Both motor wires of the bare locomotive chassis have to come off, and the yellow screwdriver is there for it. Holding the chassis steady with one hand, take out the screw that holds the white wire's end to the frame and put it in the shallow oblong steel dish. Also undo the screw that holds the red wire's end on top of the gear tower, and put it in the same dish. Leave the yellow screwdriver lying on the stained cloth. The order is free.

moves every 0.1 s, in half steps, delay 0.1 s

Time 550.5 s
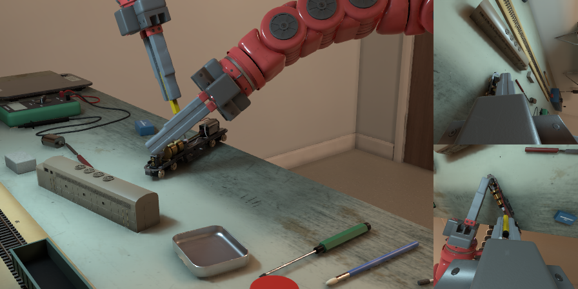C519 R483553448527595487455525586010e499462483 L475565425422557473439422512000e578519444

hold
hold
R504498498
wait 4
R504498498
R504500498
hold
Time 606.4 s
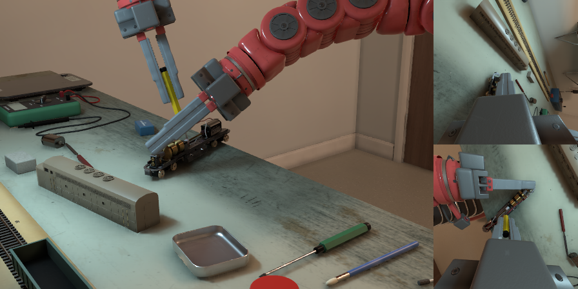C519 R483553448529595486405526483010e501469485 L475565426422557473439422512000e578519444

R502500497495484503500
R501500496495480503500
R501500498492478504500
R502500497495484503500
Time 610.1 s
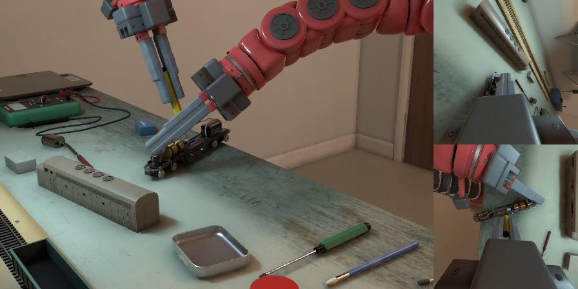C519 R483553448529595486423514438010e501469484 L475565426422557473439422512000e578519444

hold
hold
hold
hold
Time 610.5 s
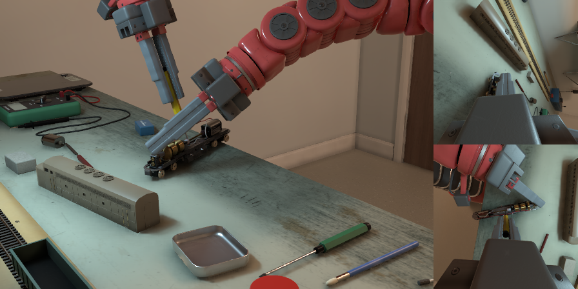C519 R483553448529595487426513434010e501469484 L475565426422557473439422512000e578519444

hold
hold
hold
hold
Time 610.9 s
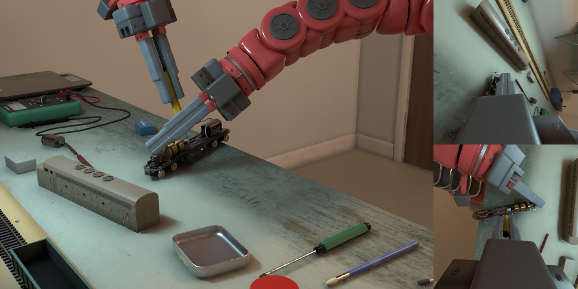C519 R483553448529595487427513433010e501469484 L475565426422557473439422512000e578519444

R501500498496494502500
R500500497493486502500
R501500498492480504500
R500500497492478504500
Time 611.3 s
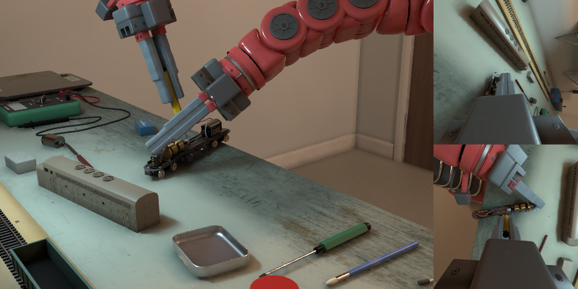C519 R483553448529595486429512430010e501469484 L475565426422557473439422512000e578519444

hold
hold
R502500497498496503500
hold
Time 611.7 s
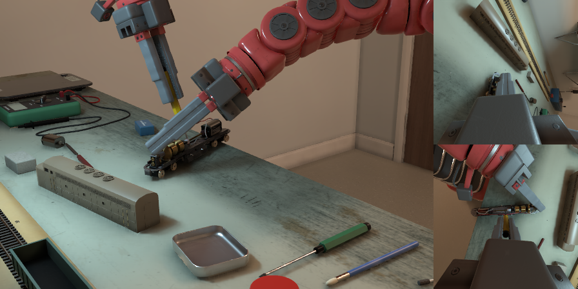C519 R483553448529595486435509424010e501470484 L475565426422557473439422512000e578519444

hold
hold
hold
R501500498496494502500
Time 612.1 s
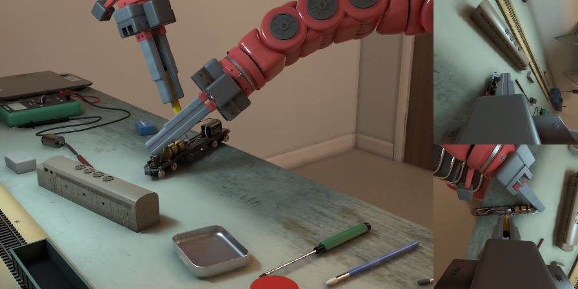C519 R483553448529595486436508424010e501469484 L475565426422557473439422512000e578519444

R501500496495486503500
R500500497492480504500
R501500496493478505500
R501500496495484503500
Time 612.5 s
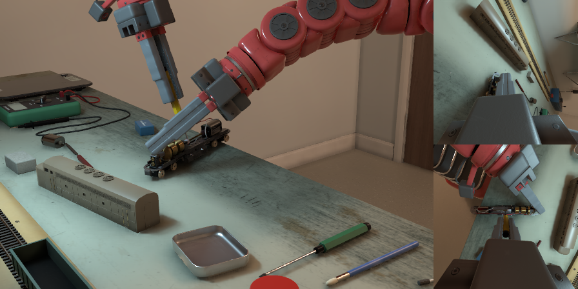C519 R483553448529595486442506419010e501469484 L475565426422557473439422512000e578519444

hold
hold
hold
hold
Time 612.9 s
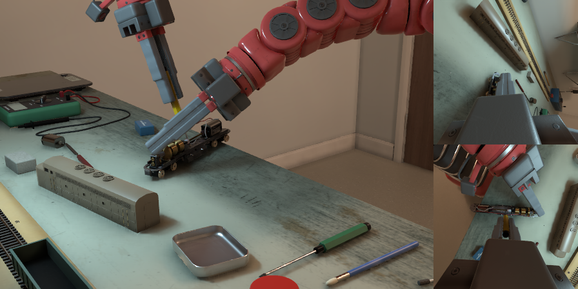C519 R483553448529595487446504416010e501469484 L475565426422557473439422512000e578519444

R501500498496494502500
R502500497495486503500
R501500498492480504500
R501500498492478504500
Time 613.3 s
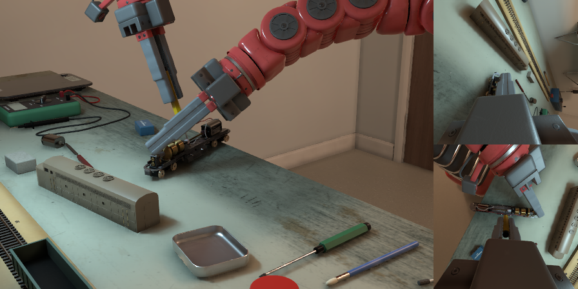C519 R483553448529595486451502413010e501469484 L475565426422557473439422512000e578519444

hold
hold
R501500496499496502500
hold
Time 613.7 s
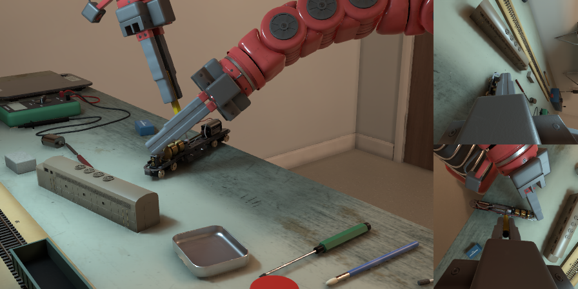C519 R483553448529595486457500410010e501469484 L475565426422557473439422512000e578519444

hold
hold
hold
hold
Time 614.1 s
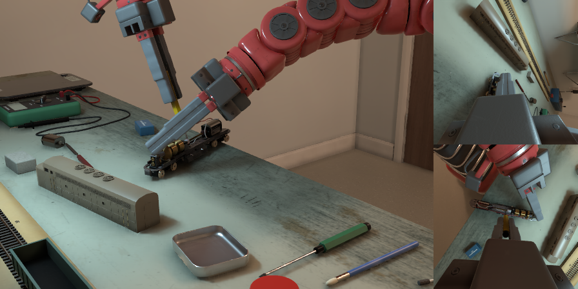C519 R483553448529595487458500409010e501469484 L475565426422557473439422512000e578519444

hold
R501498498
R498496499
R497492500
R497490500
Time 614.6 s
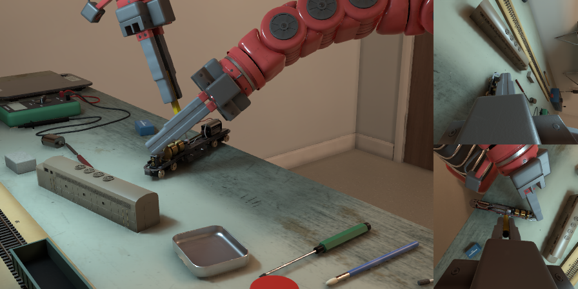C519 R483553448529595486458500409010e501469484 L475565426422557473439422512000e578519444

R499490502
hold
hold
hold
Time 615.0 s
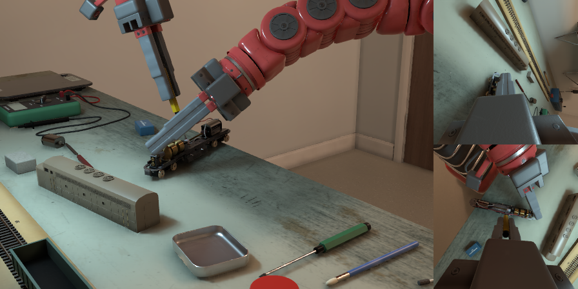C519 R482552448529595486458499409010e501469484 L475565426422557473439422512000e578519444

hold
R504496501
hold
hold
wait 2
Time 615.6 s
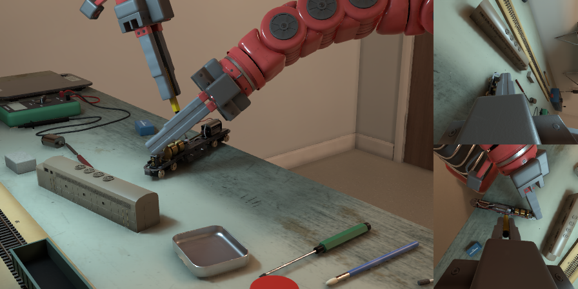C519 R482552448529595486458499409010e501469484 L475565426422557473439422512000e578519444

R506498499511538496500
R503498500521574489500
R504498501530602485500
R503498500534612483500
R503498500536616483500
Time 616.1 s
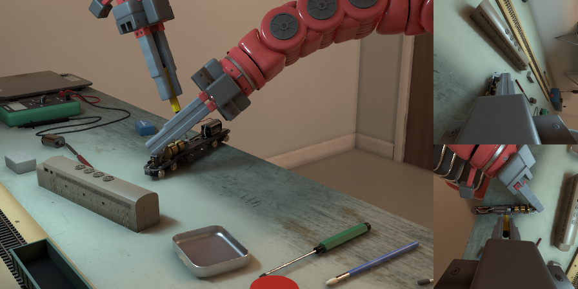C519 R483552448529595486427512433010e501469485 L475565426422557473439422512000e578519444

R503496500536618483500
R503496500536618483500
R503498500535616482500
R503498500535616482500
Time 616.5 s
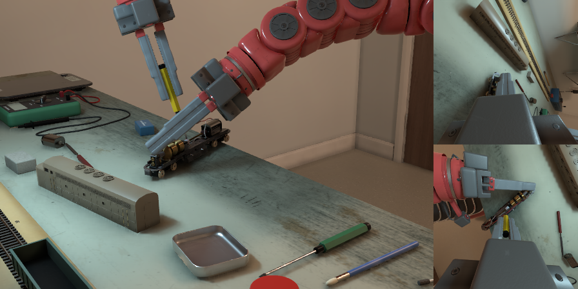C519 R483552448528595486405527487010e501469485 L475565426422557473439422512000e578519444

R503498500535618482500
R504496498536618483500
R503496500536618483500e505508497
R503496500536618483500
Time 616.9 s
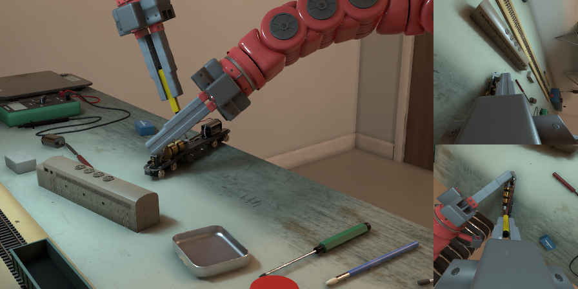C519 R483552448529595486421532553010e501469485 L475565426422557473439422512000e578519444

R504498498536618483500
R506498499536616483500
R506498499536616483500
R504498501534616483500e495490503
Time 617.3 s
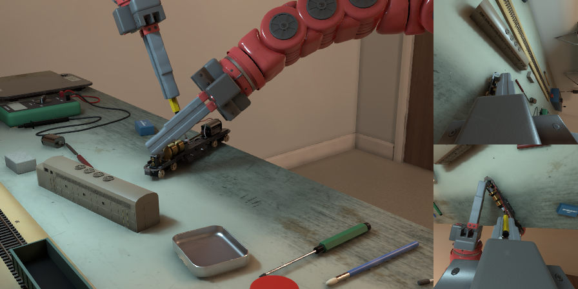C519 R483552448529595486475522594010e502470484 L475565426422557473439422512000e578519444

R503498500534618483500
R503496500534618483500
R503496500535618482500
R501496498536618483500
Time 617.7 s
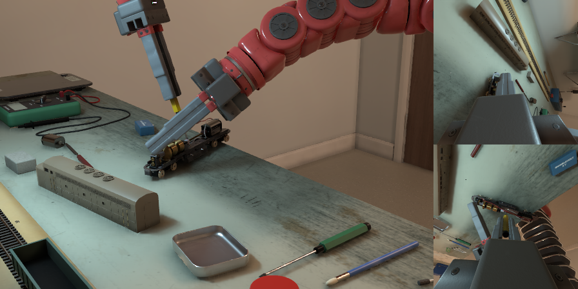C519 R483552448529595486539502592010e502469485 L475565426422557473439422512000e578519444

R501498498536618483500e494500495
R503498500536618483500
R504498501532610485500
R501496498520566490500
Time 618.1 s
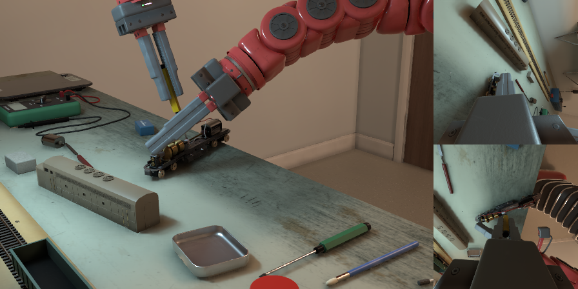C519 R483552448529595486586481547010e501469484 L475565426422557473439422512000e578519444

R501496498505520497500
R501498498497492500500
R503498500
hold
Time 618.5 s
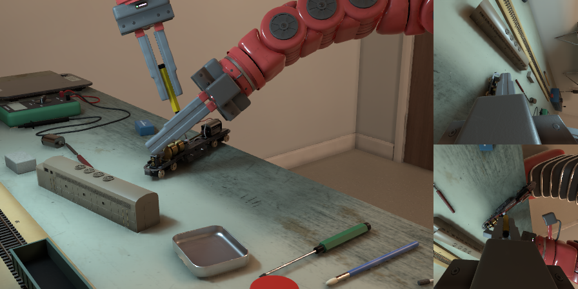C519 R482552448529595486594475522010e501469484 L475565426422557473439422512000e578519444

hold
hold
R503500500
R503504500
hold
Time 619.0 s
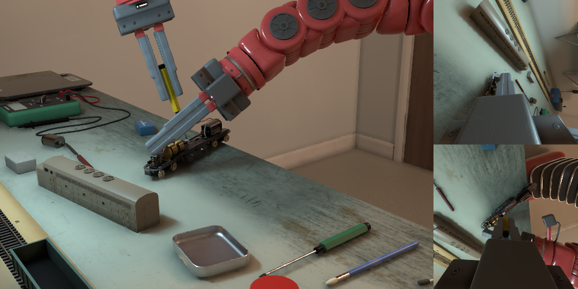C519 R483552448529595486594475525010e501469484 L475565426422557473439422512000e578519444

hold
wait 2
R504498501
hold
R504500501
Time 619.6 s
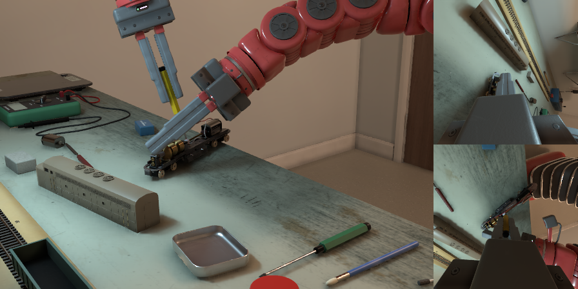C519 R483553448529595486594475525010e501470484 L475565426422557473439422512000e578519444

hold
R503498500
hold
hold
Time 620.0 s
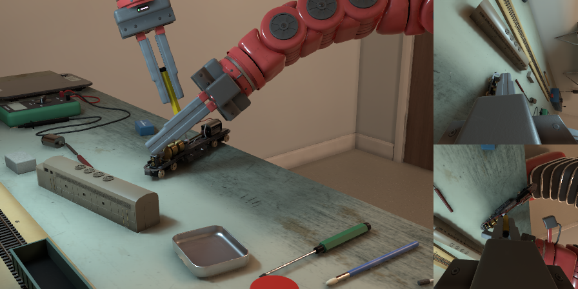C519 R483553448529595486594475525010e501470484 L475565426422557473439422512000e578519444

hold
hold
hold
hold
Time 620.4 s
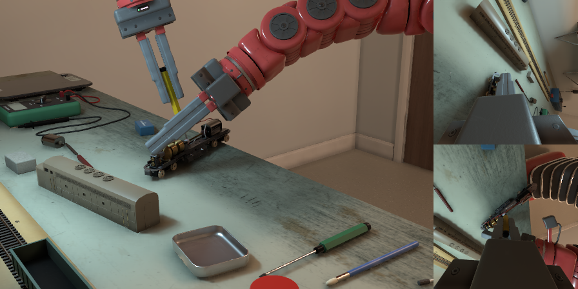C519 R483553448529595486594475525010e501470484 L475565426422557473439422512000e578519444

hold
hold
hold
hold
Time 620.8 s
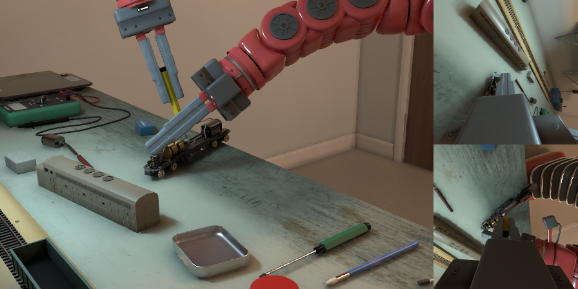C519 R483553448529595486594475525010e501470484 L475565426422557473439422512000e578519444

R504498498
hold
hold
hold
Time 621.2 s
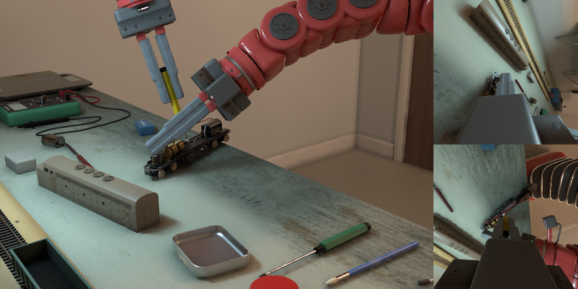C519 R483553448529595486594475525010e501470484 L475565426422557473439422512000e578519444

hold
hold
hold
hold
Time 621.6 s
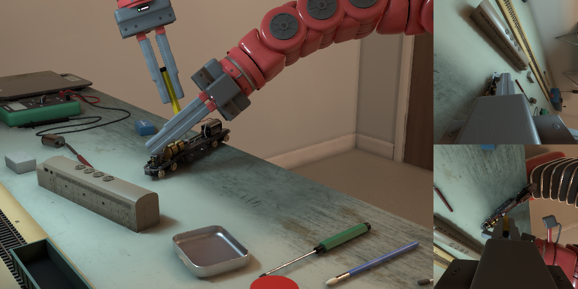C519 R483553448529595486594475525010e501470484 L475565426422557473439422512000e578519444

hold
hold
hold
hold
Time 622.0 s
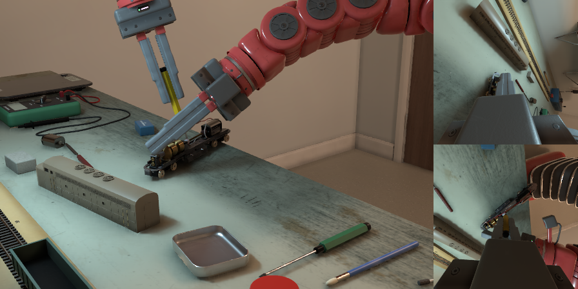C519 R483553448529595486594475525010e501470484 L475565426422557473439422512000e578519444

R503500500
hold
hold
hold
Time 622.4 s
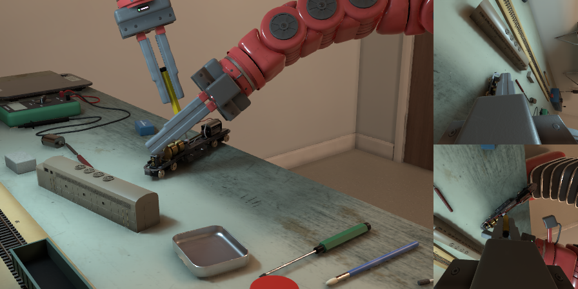C519 R483553448529595486594475525010e501470484 L475565426422557473439422512000e578519444

hold
hold
hold
hold
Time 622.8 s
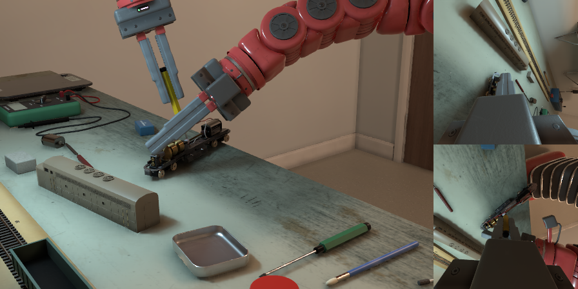C519 R483553448529595486594475525010e501470484 L475565426422557473439422512000e578519444

hold
hold
hold
hold
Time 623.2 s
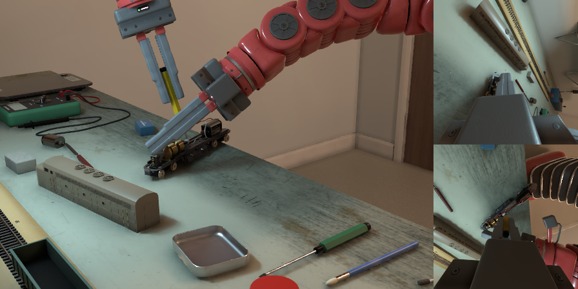C519 R483553448529595486594475525010e501470484 L475565426422557473439422512000e578519444

R506500499498494503500
R504500498496486505500
R504500498495480503500
R504500498495478503500
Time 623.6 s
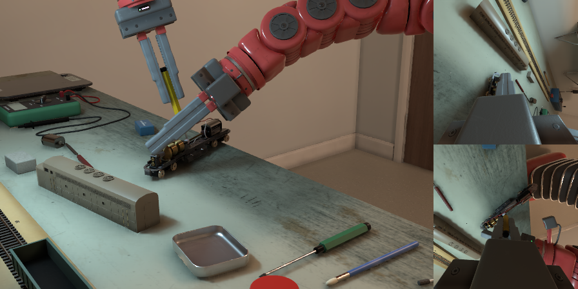C519 R483553448528595486593476527010e502469485 L475565426422557473439422512000e578519444

R504500498492476504500
R503500500492478504500
R504500498495484503500
hold
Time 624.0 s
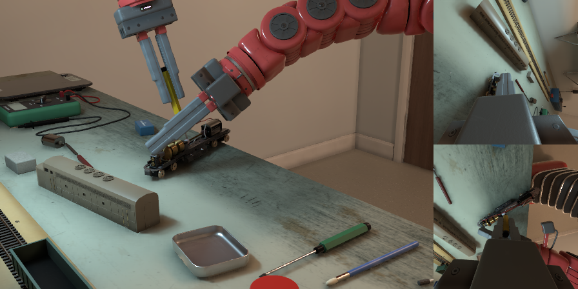C519 R483553448528595486589479540010e501469485 L475565426422557473439422512000e578519444

hold
R504500498500498500500
hold
hold
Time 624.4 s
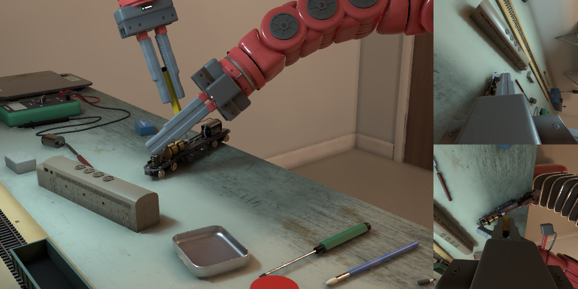C519 R483553448528595486588480543010e502469484 L475565426422557473439422512000e578519444

hold
hold
hold
hold
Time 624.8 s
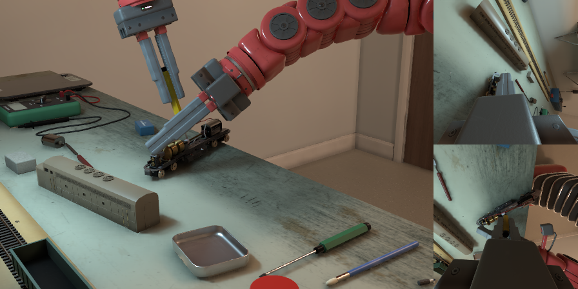C519 R483553448528595486588480544010e501469484 L475565426422557473439422512000e578519444

hold
R504500498497492500500
R504500498495486503500
R504500498493480502500
